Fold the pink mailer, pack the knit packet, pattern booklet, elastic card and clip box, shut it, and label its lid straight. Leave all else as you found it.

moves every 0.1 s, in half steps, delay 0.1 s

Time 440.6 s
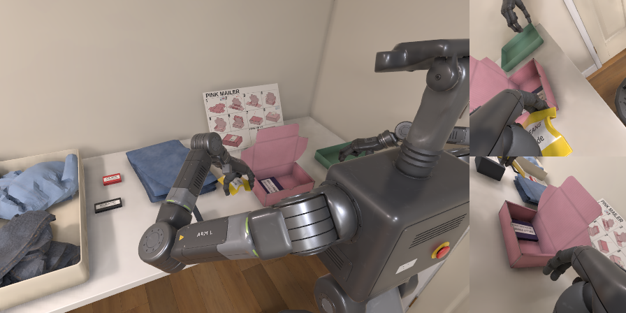C534 R624658476483598505406482528060t515509624i524585625m507584625r490540566l479539560e715595425 L514658433500600500412500453065t515491624i523408625m507412625r490459559l478459553e471638357

L587512568502498499500t500498500i500502500r500500503
L586512566i500502500l501501503
L588512565r500500502
L588510565m499500500r500501502
L588510565l500500501
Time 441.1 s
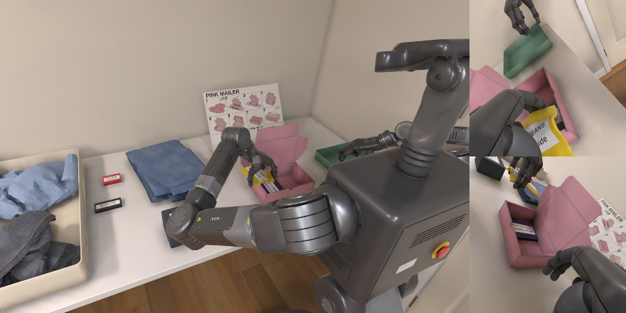C534 R624658476483598505406482528060t515509624i524585625m507584625r490540566l479539560e715595425 L535661450500600500412500453070t515494624i524406625m507411625r490459562l479461556e482643377

L585512565t501497500r500500502l500500501
L580512561
L555508539m501501500l500500501
hold
L500498500
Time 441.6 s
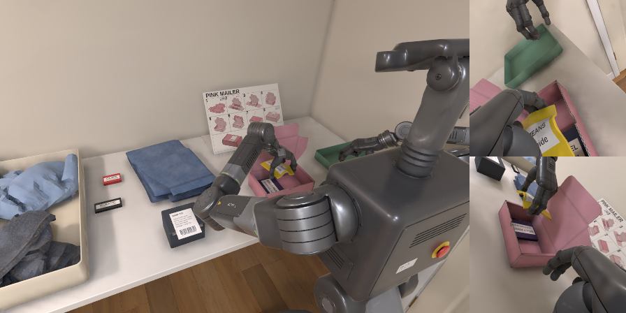C534 R624658477483598505406482529060t515509624i524585625m507584625r490540566l479539560e715595425 L555664465500600500412500453072t515495624i524406625m506411625r490459564l479461558e496643394

Lt500495501
hold
hold
Lt501491500i499505501m500503500r500500499l500500499
L498498497t501487500i499508501m499505500r500500497l500500497
